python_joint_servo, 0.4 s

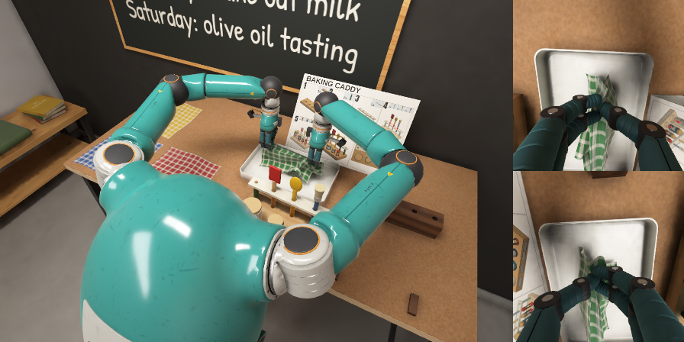R joints 106 47 -73 84 91 -90 -122, 556 -93 105, 1 0 -100, -100 -4 -1, 0, tips 0 -7 144, 12 1 145, -12 2 146. L joints 108 47 -76 84 -87 88 63, 556 89 105, 1 0 -100, 100 3 1, 0, tips 0 10 145, 12 -4 146, -12 -3 146. Torso joints 420. Base. Camera -202 -295 828, 61 35 -71, 50 -87 0
right.servo_j([1.843, 0.815, -1.270, 1.467, 1.596, -1.567, -2.132])
right.gripper.move(0.000)
right.move_thumb(0.000, -0.007, 0.144)
right.move_index(0.012, 0.001, 0.145)
right.move_middle(-0.012, 0.002, 0.146)
left.servo_j([1.877, 0.813, -1.323, 1.464, -1.516, 1.534, 1.094])
left.gripper.move(0.000)
left.move_thumb(0.000, 0.010, 0.145)
left.move_index(0.012, -0.004, 0.146)
left.move_middle(-0.012, -0.003, 0.146)
torso.move(0.420)
base.move(0.000, 0.000, 0.000)

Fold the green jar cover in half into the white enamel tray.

right.servo_j([1.900, 0.832, -1.236, 1.473, 1.601, -1.611, -2.118])
right.move_thumb(0.000, 0.019, 0.128)
right.move_index(0.012, -0.017, 0.134)
right.move_middle(-0.012, -0.019, 0.134)
left.servo_j([1.938, 0.836, -1.296, 1.479, -1.506, 1.575, 1.104])
left.move_thumb(0.000, -0.018, 0.128)
left.move_index(0.012, 0.017, 0.134)
left.move_middle(-0.012, 0.019, 0.134)
